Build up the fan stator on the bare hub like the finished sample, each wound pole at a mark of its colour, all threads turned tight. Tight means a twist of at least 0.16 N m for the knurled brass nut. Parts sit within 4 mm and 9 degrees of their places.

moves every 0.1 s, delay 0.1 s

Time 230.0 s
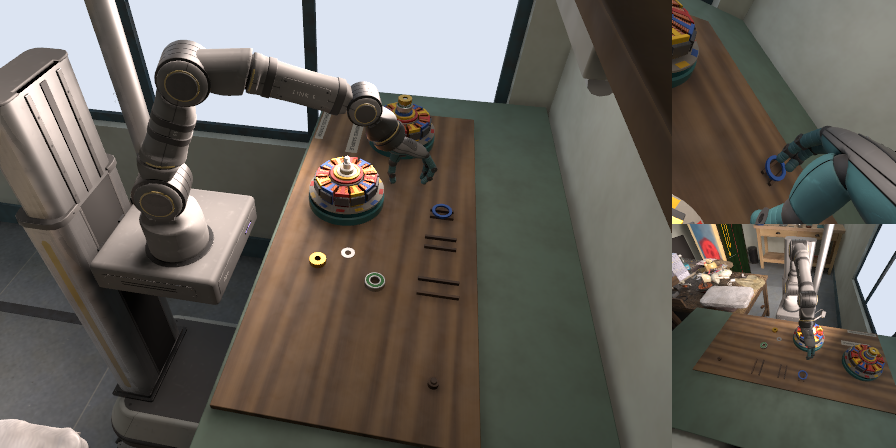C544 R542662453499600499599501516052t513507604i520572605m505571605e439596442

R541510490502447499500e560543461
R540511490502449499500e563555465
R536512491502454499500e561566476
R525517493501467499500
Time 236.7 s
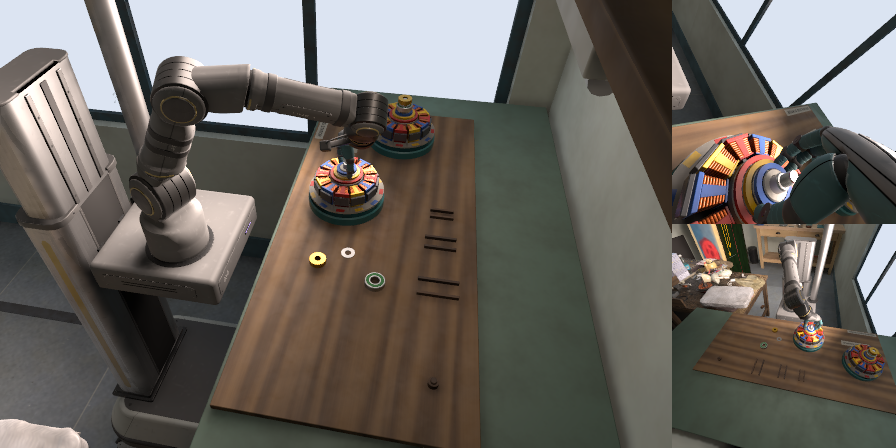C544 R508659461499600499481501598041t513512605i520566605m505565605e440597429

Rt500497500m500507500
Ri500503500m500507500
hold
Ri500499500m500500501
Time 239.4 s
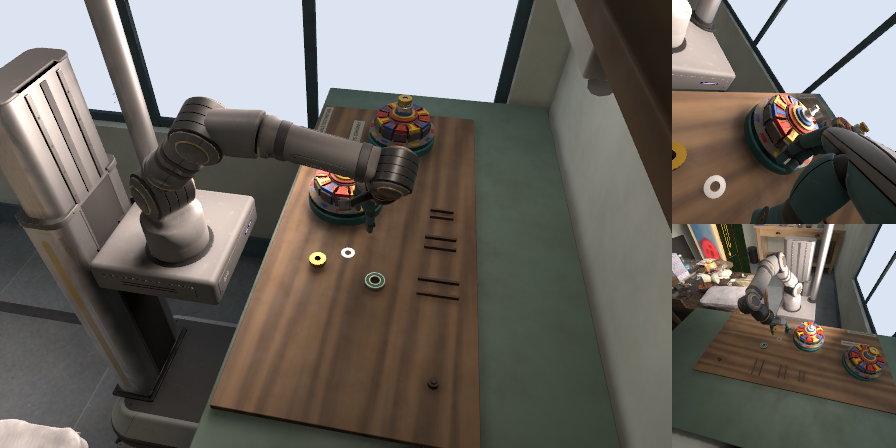C544 R517660419500600500481500598049t513508605i520570606m505571605e449607415

R511533444500500500500
R507527461
R504518479
hold
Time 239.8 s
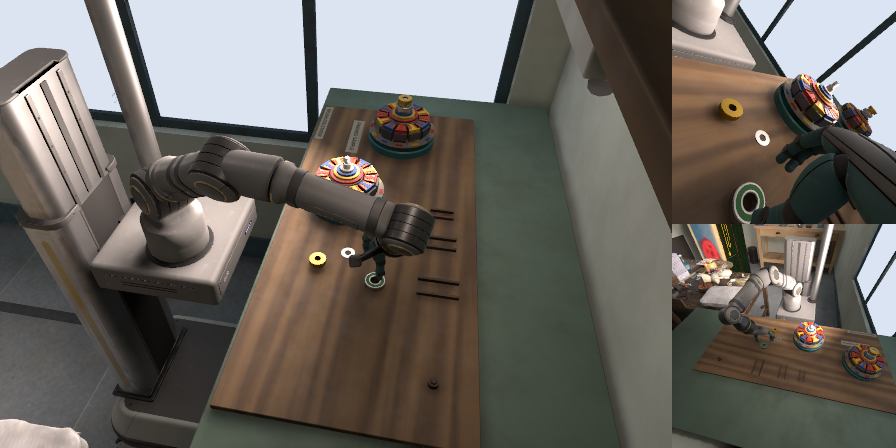C544 R520671401500600501480499598049t513508605i520570606m505571605e456619407

R501503497
hold
hold
R500508500
R501516500
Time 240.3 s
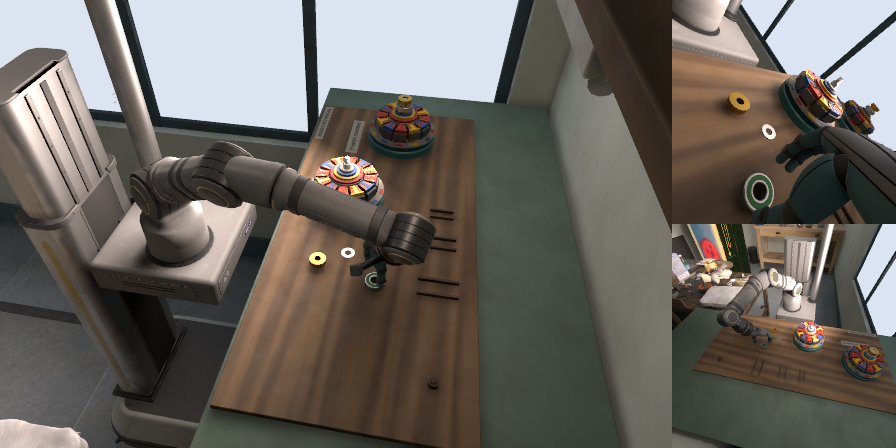C544 R521672400500600500481500598049t513508605i520570606m505571605e458621406

R501523500
R501522500t500502500i500497500m500497500
R500516500t500505500i500495500m500495500
hold
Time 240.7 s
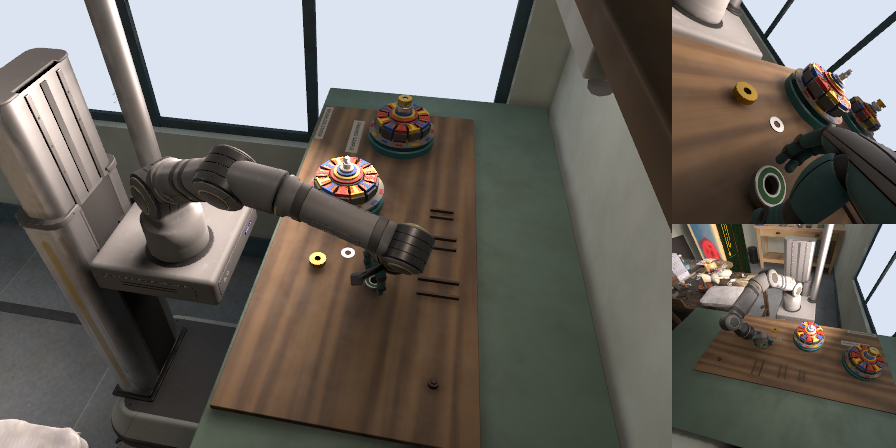C544 R521679400500600500480500598047t513509605i520569606m505569605e458622405

Rt500505500i500495500m500495500
Rt500504500i500494500m500495500
R500500500t500504500m500495500
Rt500504500i499501500m500495500
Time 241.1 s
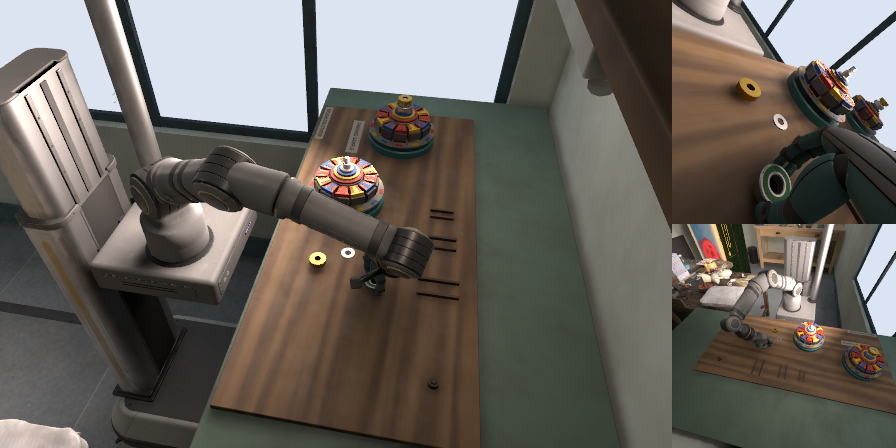C544 R521680400500600500481500598036t513514605i521563606m505563605e458623405

Rt500500499i499499500m501500500
Rt501507499i499494499m500498499
Rt501513497i499491498m500495498
Rt501512498i500493499
Rt501514498i499493499m500495499
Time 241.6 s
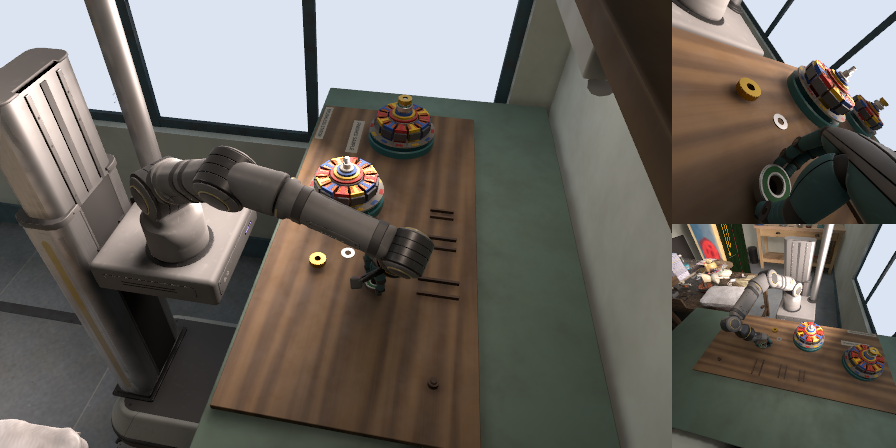C544 R521680400500600500481500598034t513515604i520562605m505562605e458623405

R500497500t501513498
R500486500
R499472502
R497455514
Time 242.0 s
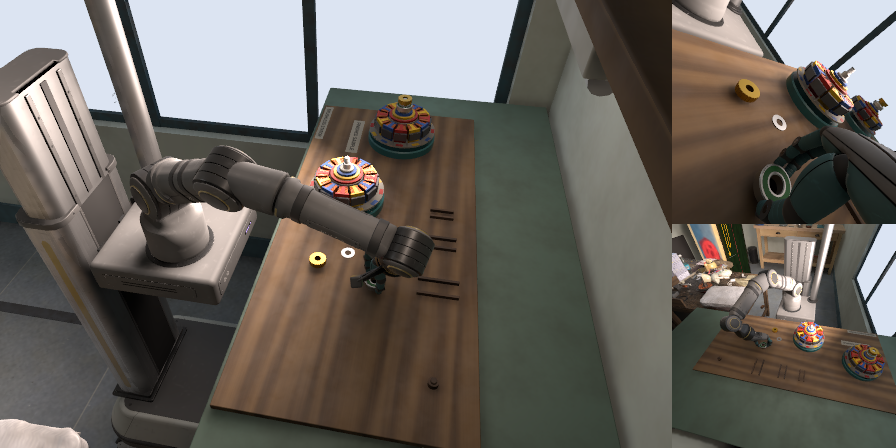C544 R521679400500600500480500598033t513516604i520562606m505562605e458623405

R493446530
R489449551t501514497i499491498m500494498
R485458566t501516497i499490498
R483467576t502518496i499489498m500493498
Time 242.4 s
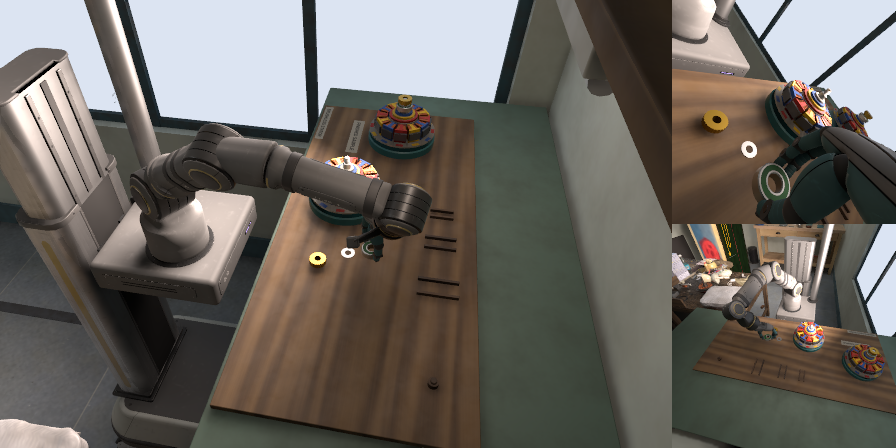C544 R519663410500600500481500598032t513516604i520562606m505561605e454615409

R483471579
R482472581
R482473580
R482473579
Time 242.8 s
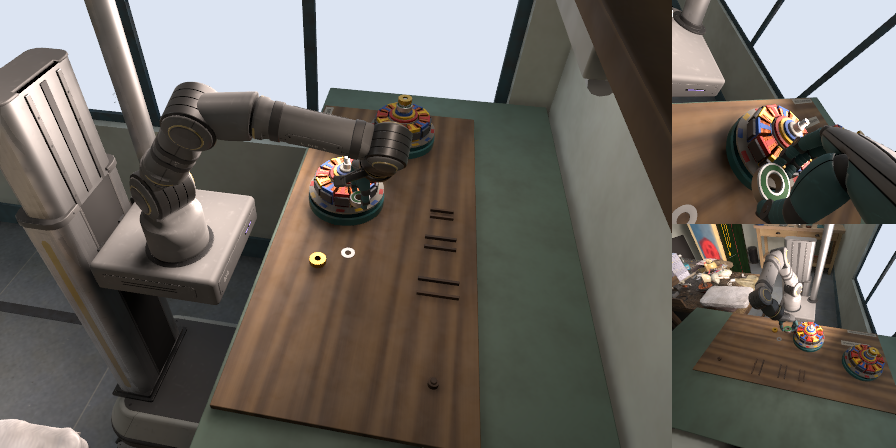C544 R513654435500600500481500598032t513516604i520562606m505560605e446603419

R484476574
R487487559
R491500540
R495506521
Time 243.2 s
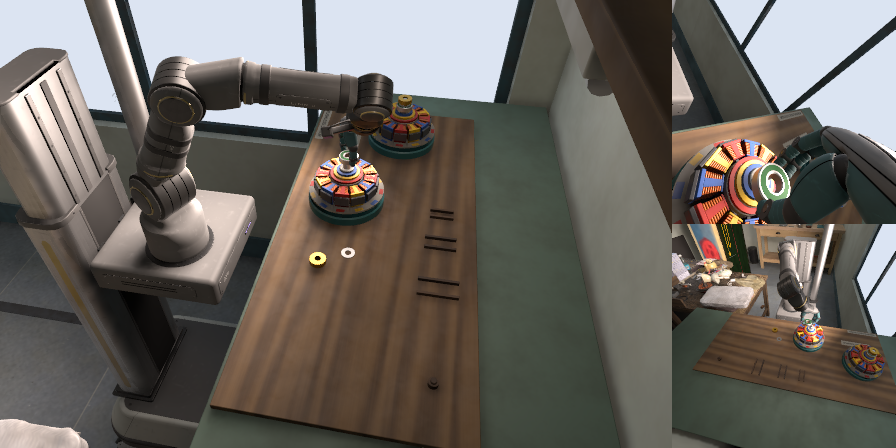C544 R508647457500600500480500598032t513516604i520562606m505560605e439597429

hold
hold
Rt502515497i499491498m500495499
Rt501512498i499492498m500496499
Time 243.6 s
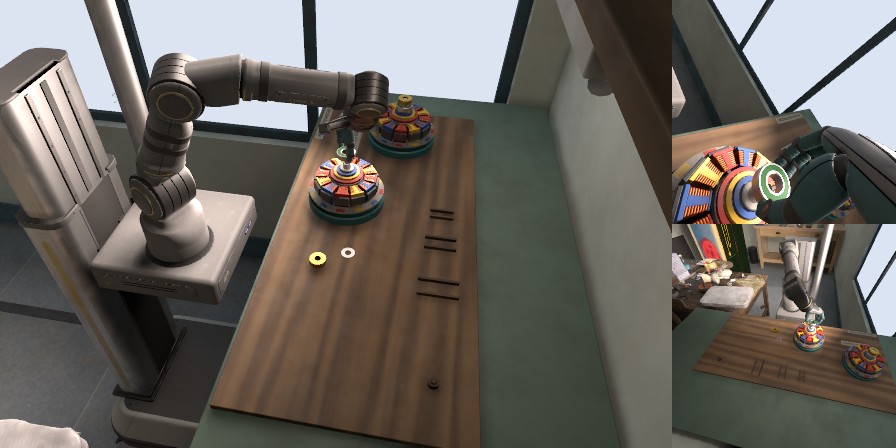C544 R507649461500600500481500598032t513516604i520562606m505560605e438597430

hold
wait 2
R501500499
hold
hold
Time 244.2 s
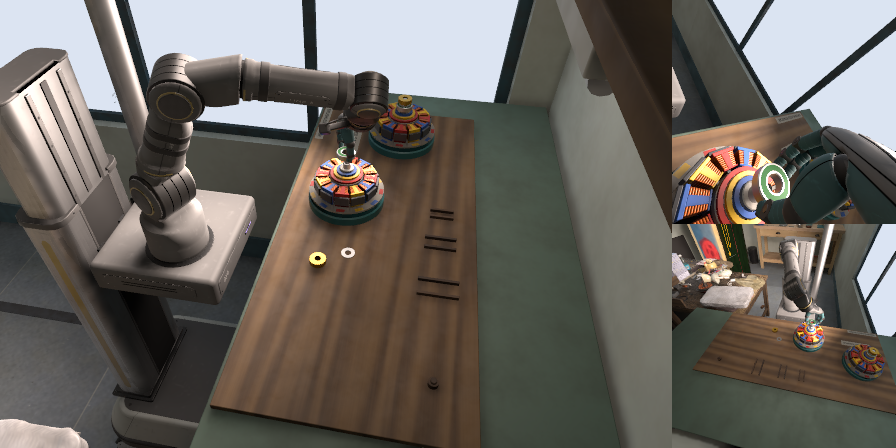C544 R507649461500600500481500598033t513516604i520562605m506561605e438597430

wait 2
R501500499
R502501499501500501500
R503503500501500502500
R502505500
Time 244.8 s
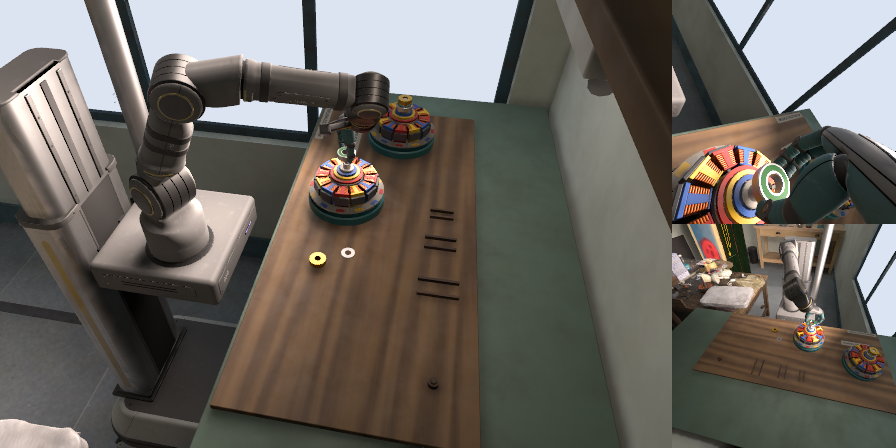C544 R508649461500600500480500598033t513516604i520562605m506561605e439597430

R501506500
R500506499
R500507499
R500507499
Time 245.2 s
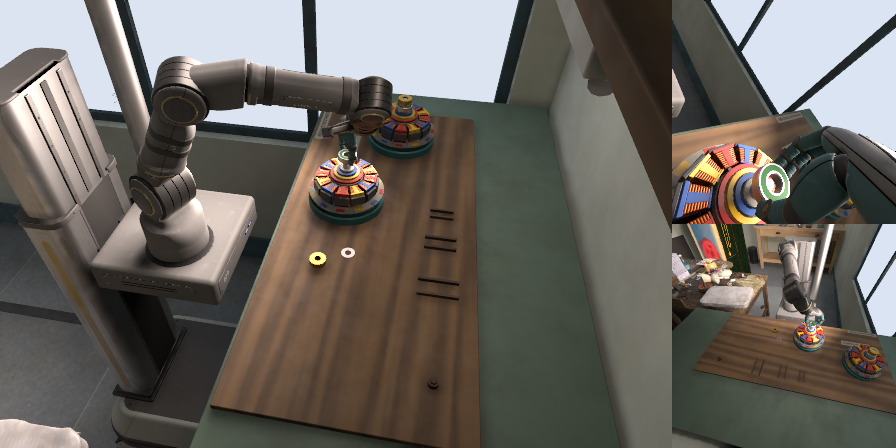C544 R508651461498600501480499598033t513516604i520562605m506561605e440597429

R500507499
R500507499
R500505499t502514498
Rt502516496i499491498m499495498
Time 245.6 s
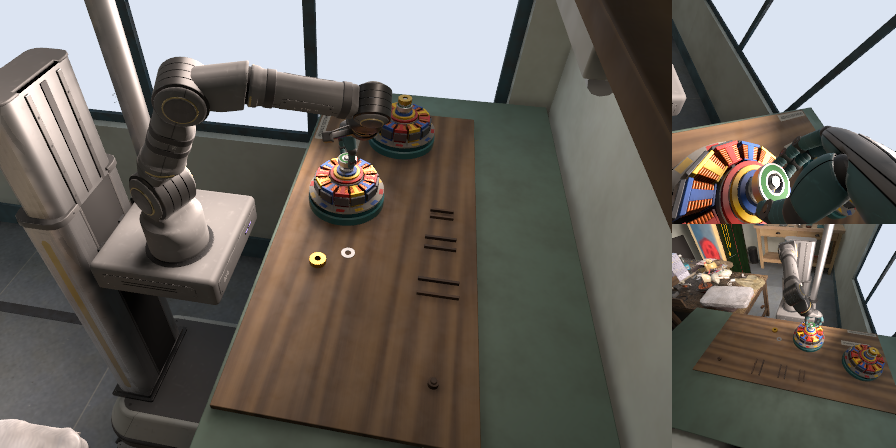C544 R508653461498600501481499598033t513516604i520562605m506561605e440598429

Rt502517496i499490498m499494498
Rt502518496i499489498m500493498
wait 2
Rt501509498i499495499m500497499
R500499499t499500500i499500500m499500500
Rt500499500i500501500m499501500
R500497499t500499500i500502500m500502500
R500495499500500499500t500498500i500502500m500502500
R499491499t500497500i500503500m500503500
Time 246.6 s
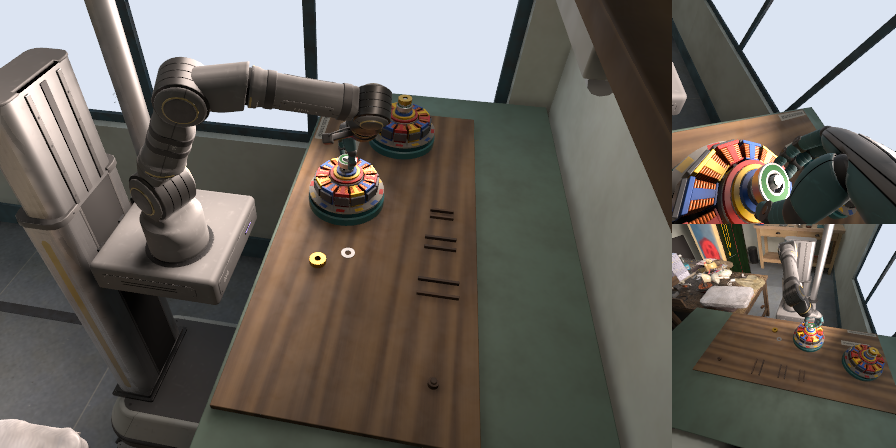C544 R508654461498600501481499598036t513514604i520564606m505562605e440598429

R499490499499500498500t500496500i500504500m500504500
R498489499i500503500m500504500
R499492499
R499494499t500504500i500497500m501498501
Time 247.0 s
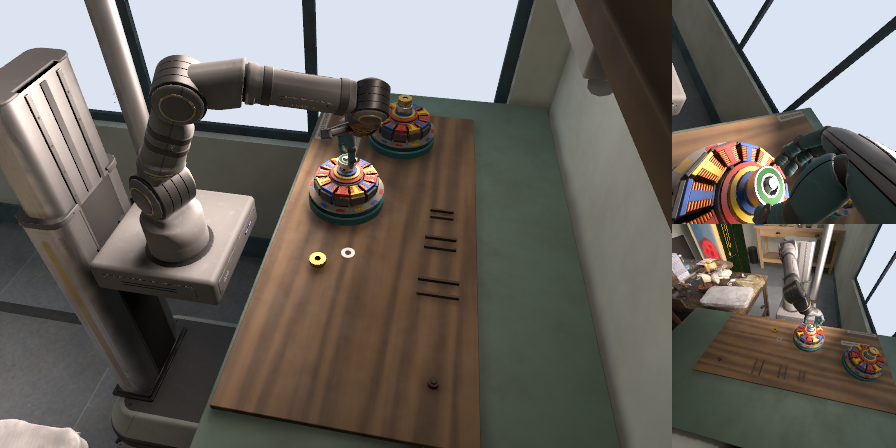C544 R508651461500600500481500598043t512511604i520567606m505566605e439597430

Rt500510500i500491500m501491501
R500498500t500513500i500488500m500489500
Rt500503500i500496500m500497500
Rt501506499i499496499m500497499
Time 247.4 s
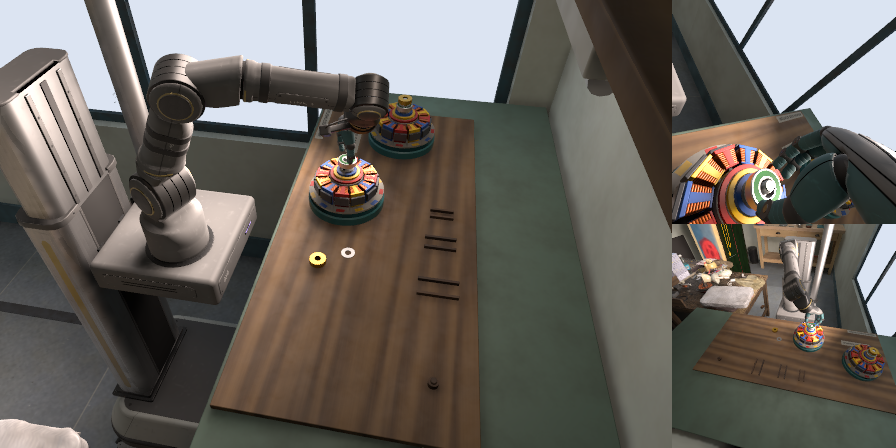C544 R508650461500600500481500598029t512518605i520560606m506560606e438597430

Rt500501500i500497500m500497500
R501501499t500503500i500495500m500495500
R501503499t500503500
R500506499t500506499i499497499m500497499
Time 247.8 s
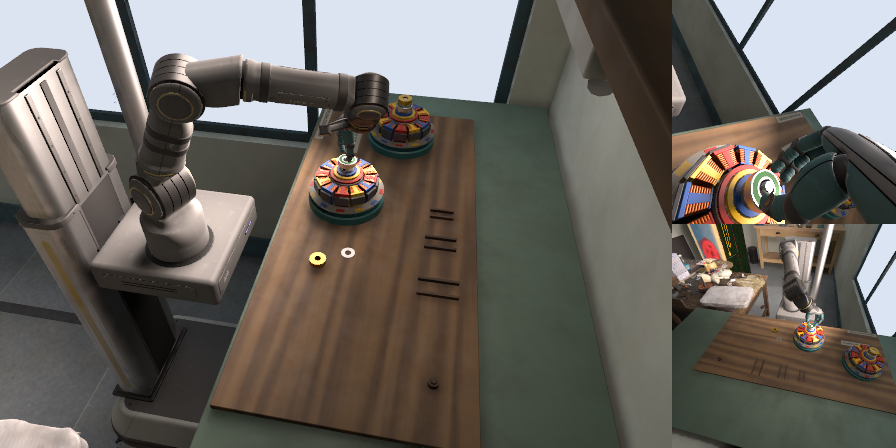C544 R508650461500600500481500598021t513522604i520556605m505556605e438597430

R500508499t500501500i500499500m500499500
R500509499t500503499i500498499m500498499
R500510499t501509497i499495498m500495498
R500511499t501513496i499493498m500493497
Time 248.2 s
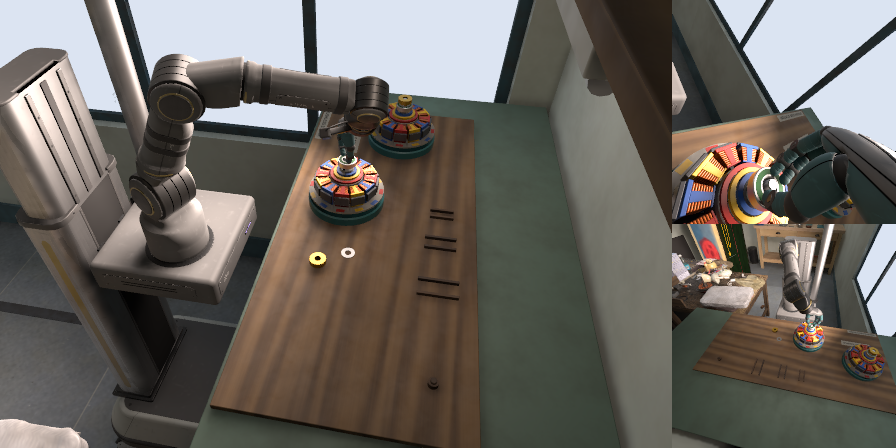C544 R508651461500600500481500598015t513526604i520553605m505553605e439597430

R500512499t501512496
R501513500i500495499
R501514500t501507498i500497500m500499501
R501515500t501505499
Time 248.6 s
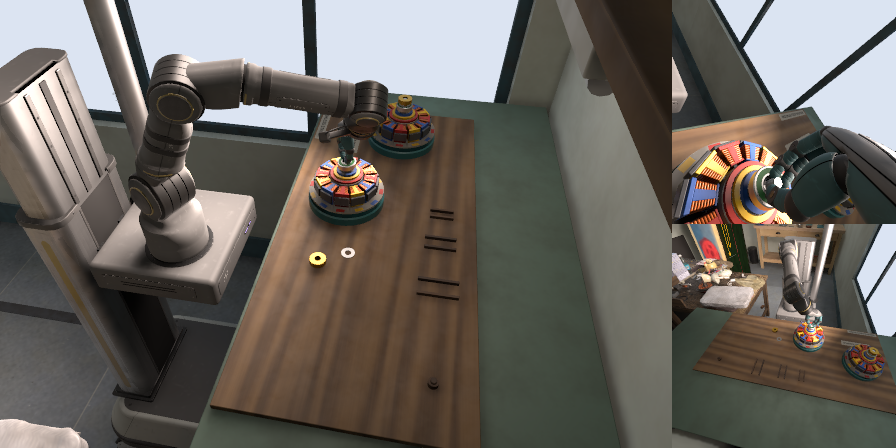C544 R508653461500600500481500598004t513531602i519548603m505548602e439597430

R501514500t501503500i500500501m500501502
Rt500501500i500502501m500503502
Rt500499500i500503501
Rt500498501i500504501m500504502
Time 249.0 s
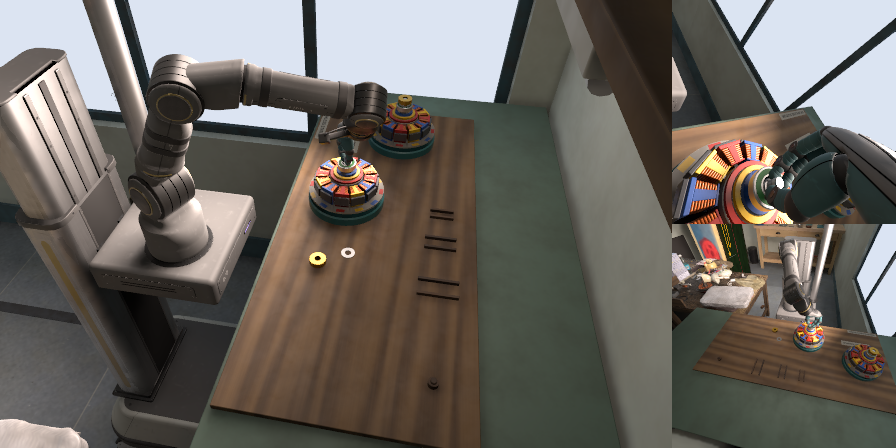C544 R508654461501600501481500598004t513530602i519546603m505547602e439597430

Rt500497502i500504502m500504503
Rt501498501i500503502m500504502
R501511499t500499501i500501501m500502501
R501508499t500500499i500500499m500500499
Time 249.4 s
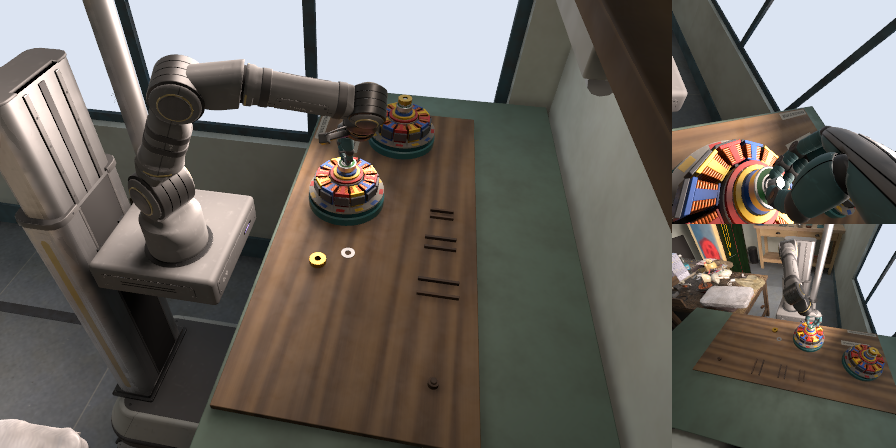C544 R508654461501600500481500598005t512530602i519547603m505548603e439597430

R502504499t500499500i500501500
R502500499t500498500i500502500m500501500
R502490498
R502478495
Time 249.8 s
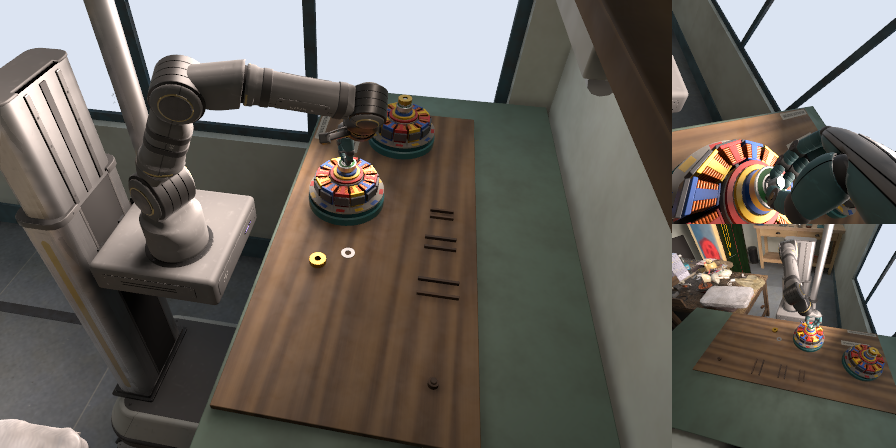C544 R508654461500600500480500598006t512529602i519548602m505548602e439597430

R501472480500497500500
R500478457500492500500t500501500
R500489444500490500500t500499501i500502501m500504501
R500499445500490500500t500497502i501505502m500505502
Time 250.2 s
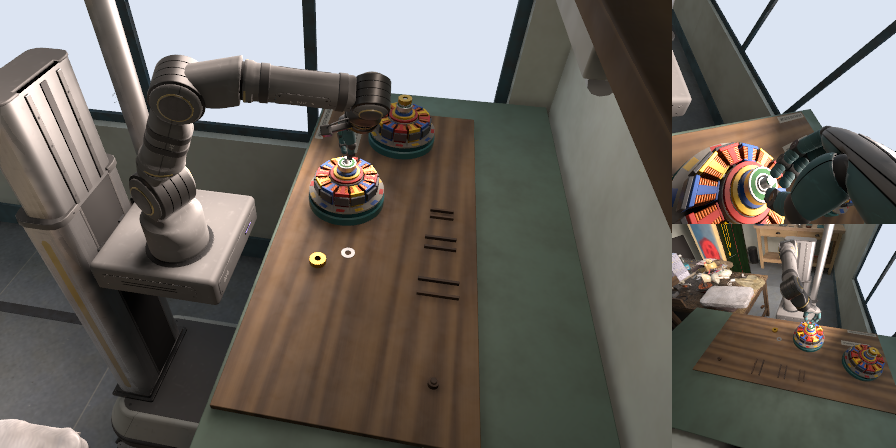C544 R508647456500600500478500598008t512528602i519549603m505549602e439597429

R500502459500493500500t500495502i501505502m500506502
Ri501504501
hold
Rt500498501
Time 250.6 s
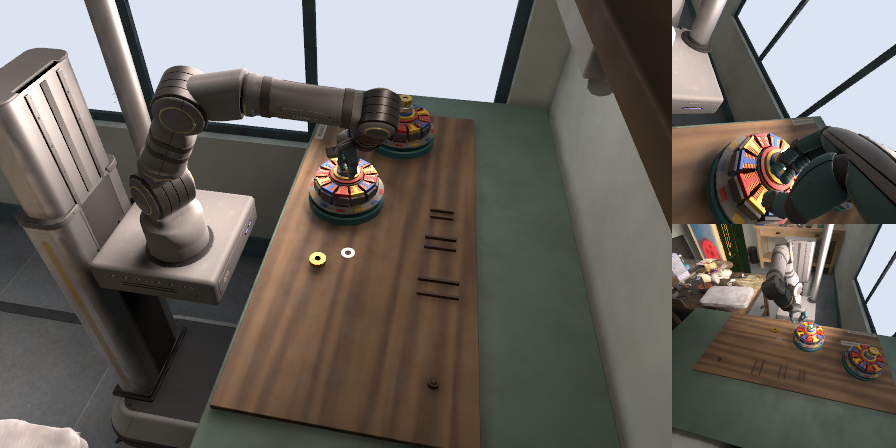C544 R508647441500600500469500595018t512524604i520554605m505555604e441599424

R500500499i500501501m501501501
Ri500501500
hold
Rt500497500i499505501m499497498
Rt501487501i498516502m499486488
Rt501476501i497526501m499482474
